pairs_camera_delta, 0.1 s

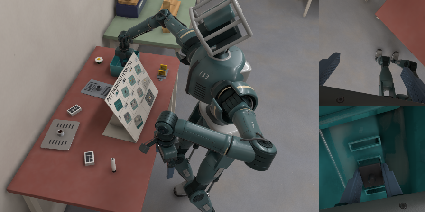R -223 -271 2045, -2 72 69, 98 16 -13, 33. L 17 202 1125, -3 72 70, -33 -67 67, 110. Base. Camera 1268, 3 -72 -70

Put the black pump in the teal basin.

R: position x=+0 y=+2 z=+2 rotation rx=+0.0 ry=-0.1 rz=+0.1 grip=-33 | base forward=+0 left=+0 turn_left=+0.0
